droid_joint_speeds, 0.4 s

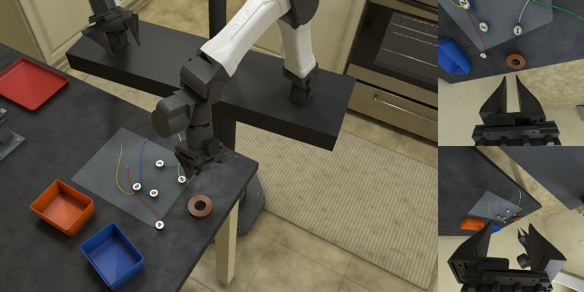R joints 31 -39 130 52 76 6, 213 -152 204, 37 51 -78, -56 79 26, 75. L joints 23 20 96 49 110 84, 447 150 113, 36 21 -91, -85 47 -22, 20. Camera 894 413 876, -56 -25 -79, -40 92 0

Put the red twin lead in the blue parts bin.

[0.00, 0.00, 0.00, 0.00, 0.00, 0.00, 0.00, 0.29, 1.06, -1.44, 0.50, 0.18, -0.38, 0.73]
